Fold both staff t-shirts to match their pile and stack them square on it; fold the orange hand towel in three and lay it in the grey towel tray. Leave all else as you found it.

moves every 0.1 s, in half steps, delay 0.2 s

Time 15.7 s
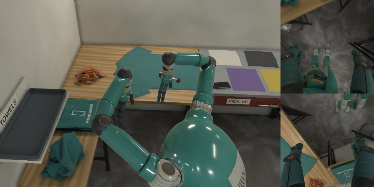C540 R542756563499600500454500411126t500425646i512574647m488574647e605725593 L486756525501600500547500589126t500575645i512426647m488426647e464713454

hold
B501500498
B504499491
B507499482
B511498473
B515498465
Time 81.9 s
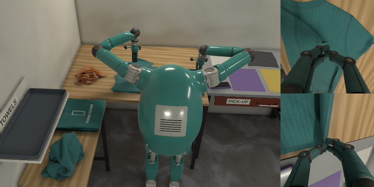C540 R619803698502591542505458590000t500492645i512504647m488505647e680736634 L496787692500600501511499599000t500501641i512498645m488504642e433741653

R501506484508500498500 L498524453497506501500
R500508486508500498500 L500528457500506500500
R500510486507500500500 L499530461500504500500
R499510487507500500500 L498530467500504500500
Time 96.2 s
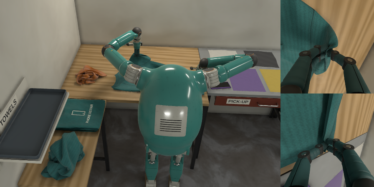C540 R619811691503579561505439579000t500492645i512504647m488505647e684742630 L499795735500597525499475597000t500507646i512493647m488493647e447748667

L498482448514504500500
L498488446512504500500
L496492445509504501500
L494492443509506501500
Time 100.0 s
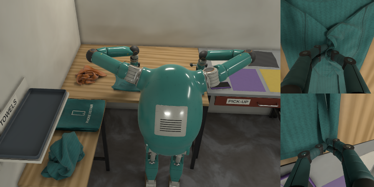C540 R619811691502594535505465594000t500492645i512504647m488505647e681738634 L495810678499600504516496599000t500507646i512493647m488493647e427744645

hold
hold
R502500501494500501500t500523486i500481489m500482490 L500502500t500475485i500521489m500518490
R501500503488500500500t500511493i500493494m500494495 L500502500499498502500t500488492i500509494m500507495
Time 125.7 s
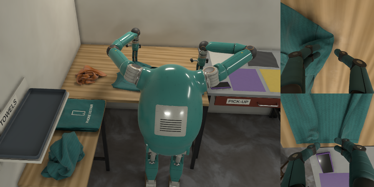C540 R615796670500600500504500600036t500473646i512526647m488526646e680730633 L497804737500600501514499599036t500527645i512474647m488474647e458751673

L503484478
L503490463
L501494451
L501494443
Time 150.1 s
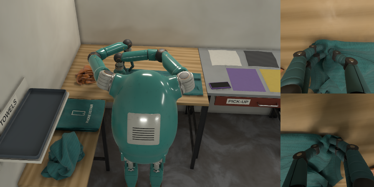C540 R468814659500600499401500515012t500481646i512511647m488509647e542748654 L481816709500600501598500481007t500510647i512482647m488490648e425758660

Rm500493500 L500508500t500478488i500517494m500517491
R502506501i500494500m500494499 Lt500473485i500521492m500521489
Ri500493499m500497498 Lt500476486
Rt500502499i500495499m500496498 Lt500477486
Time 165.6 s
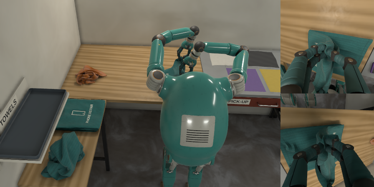C540 R581781645458591502409458505000t500484645i512502646m488500646e679741647 L587782697472596502596528495000t500506644i512488645m488492647e538725658

R525530495500500507500 L521528497501500503500
R525532495500500507500 L524530497499500504500
R525532495502500508500 L523532498
R524532497501500510500 L521534497501500503500
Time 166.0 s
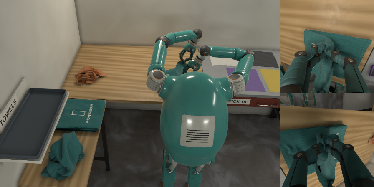C540 R586787644453588502412453505000t500484645i512502646m488500646e688747643 L591788696469595502595531495000t500506644i512488645m488492647e544729658

R521534497499500509500 L519534496501500503500
R521534497500500507500 L518534498501500503500
R518534498500500507500 L514534500501500503500
R514532497501500506500 L513532499501500503500
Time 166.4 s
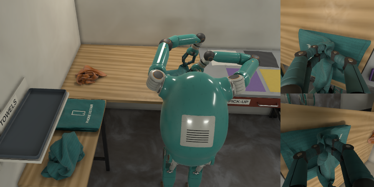C540 R590793643448585503415448505000t500484645i512502646m488500646e696753637 L595794695467595502594533495000t500506644i512488645m488492647e550733658

R511532498499500504500 L509530497
R509530497501500503500 L508530498
R508528498501500503500 L507530500
R508526498501500503500e513508487 L507528497
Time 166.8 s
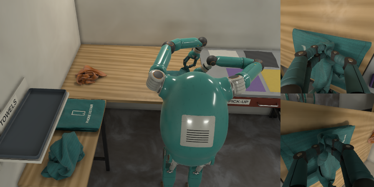C540 R593800643445583503417444504000t500484645i512502646m488500646e700758633 L597801695466594502594534495000t500506644i512488645m488492647e553738658

R508526498 L504524498
R506522499499500502500 L503522499
hold
R500504500 L500504500
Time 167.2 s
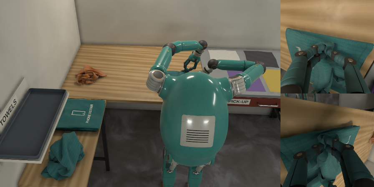C540 R595806643443582503418443504000t500484645i512502646m488500646e702760630 L599807694466594502594534495000t500506644i512488645m488492647e554741658

L500500500
hold
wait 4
R502500501502500494500t500523489i500484491m500482490 L503500499499500497500t500479487i500515493m500520490
R503500499500500488500t500514493i500495495m500494495 L504500501501500496500t500490494i500508497m500510495
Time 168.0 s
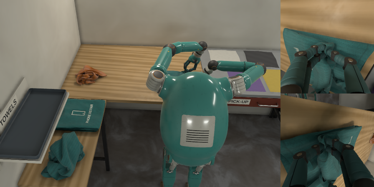C540 R595807643443582503418443504000t500484645i512502646m488500646e702761630 L599808694466594502594534495000t500506644i512488645m488492647e554741658

R503500499498500484500t500500498i500511499m500512499 L504500501499500494500t500507499i500496500m500494498
R503500499498500484500t500492501i500519501m500517500 L503500499500500493500t500517501i500490501m500485499
R504500501498500484500t500490501i500520501m500522500 L504500501500500493500t500519501i500488501m500484500
R504500501499500483500t500490502i500515501m500519501 L504500501500500493500t500515502i500491502m500487501
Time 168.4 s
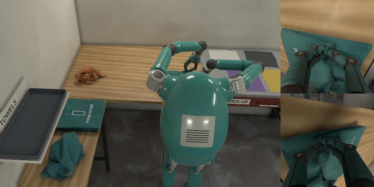C540 R596807643453588503412453505015t500481644i512514646m488512646e699759634 L600808694471596502595529495015t500516644i512483646m488485646e553741658

R504500501501500484500t500496500i500506500m500510500 L504500501499500494500t500506501i500496501m500495501
R502500501500500486500t500499500i500501500m500502500 L503500499499500494500t500501500
R502500501498500484500t500501500 L503500499500500493500t500499500
R503500499499500483500 L504500501
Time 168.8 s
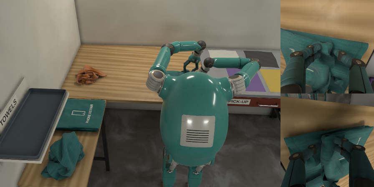C540 R597807643462592503408462505033t500475645i512524646m488525646e694756638 L601808694474597501596526495032t500525646i512477647m488476647e551741659

R503500499499500483500 L504500501501500496500t500499500
R504500501500500486500 L506500499499500494500
hold
R500498500499500497500
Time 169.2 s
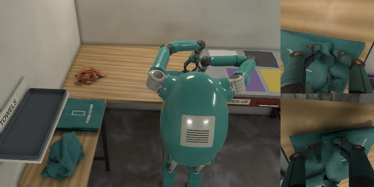C540 R598807643473596502404473505031t500476645i512523646m488523646e689754642 L602808694478598501597522495030t500524645i512477647m488477647e549741659

L500500500501500498500
hold
hold
hold
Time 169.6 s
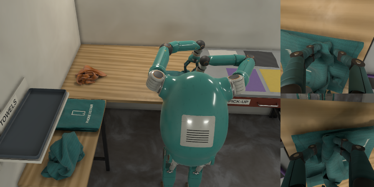C540 R598807643474597502404474505031t500476645i512523646m488523646e688753642 L602808694479598501598521495030t500524645i512477647m488477647e548741659

R506502499499500497500 L506500499
R513502499499500494500 L513500499499500497500
R517502499498500492500 L517500499499500494500
R518500498499500490500 L517502499500500493500
R520500499500500488500 L520502499500500493500
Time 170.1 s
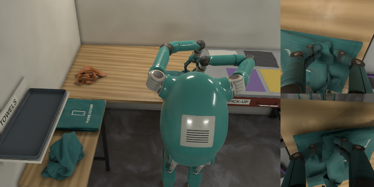C540 R600807642477597501403477505031t500476645i512523646m488523646e688753642 L604808694481598501598519495030t500524645i512477647m488477647e549741659

R523502498500500488500 L521502497498500492500
R523502498499500490500 L521502497498500492500
R520502499499500490500 L520500499500500493500
R517500499499500490500 L517500499500500493500
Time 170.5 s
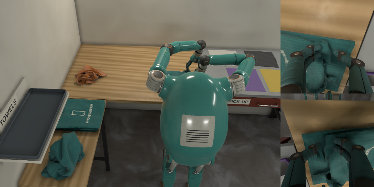C540 R605807642485599501401485505031t500476645i512523646m488523646e688751642 L609808694487599500599513495030t500524645i512477647m488477647e551742659

R514500500498500492500 L514500500
L507500500499500497500
R503500499
L500500500
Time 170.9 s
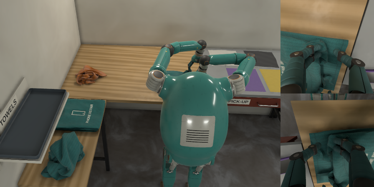C540 R608807642491600500401491506031t500476645i512523646m488523646e688750642 L612808694490600500599510495030t500524645i512477647m488477647e552742658

R500500500
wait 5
R506502499499500497500 L507502500501500498500
R513504499501500496500 L513504499501500496500
R517504499501498496500 L517504499501500496500
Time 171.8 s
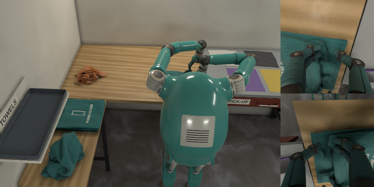C540 R608807642491600500401491506031t500476645i512523646m488523646e688750642 L612808694491600500599509495030t500524645i512477647m488477647e552743658

R519504500501498496500 L517504499501500496500
R520504499499500494500 L520504499499500494500
R520504499499500494500 L519506500500500493500
R522504500499500494500 L522506500500500493500
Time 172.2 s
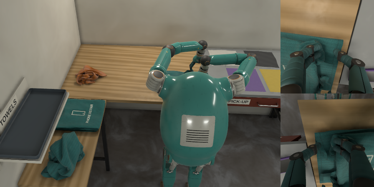C540 R612808642494600501400494505031t500476645i512523646m488523646e690749641 L616809694494600500600506495030t500524645i512477647m488477647e554744658

R524504499500500493500 L524504499500500493500
R526502498500500493500 L526502498500500493500
R526502498500500493500 L526502498500500493500
R530502498500500493500e515486488 L530502498500502493500
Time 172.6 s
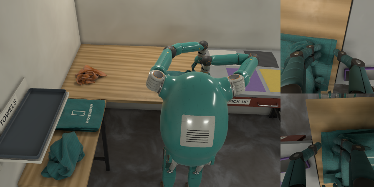C540 R618809642500600500400500505031t500476645i512523646m488523646e693749639 L621810693500600500600500495030t500524645i512477647m488477647e556745657

R532500499500500493500 L533500498500502493500
R532500499500500493500 L533500498500500493500
R530500498498500492500 L530502498500500493500
R526500498499500490500 L524500499501500491500
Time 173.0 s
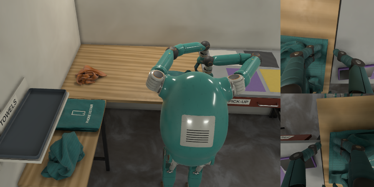C540 R623809641504600500400504505031t500476645i512523646m488523646e696747637 L627810693505600500600495494030t500524645i512477647m488477647e560746655

R517500499499500490500 L519500500499500490500
R510496499500500493500 L512496500
R507492500501500496500 L507492500501500496500
R507486500501500496500 L507484500501500496500
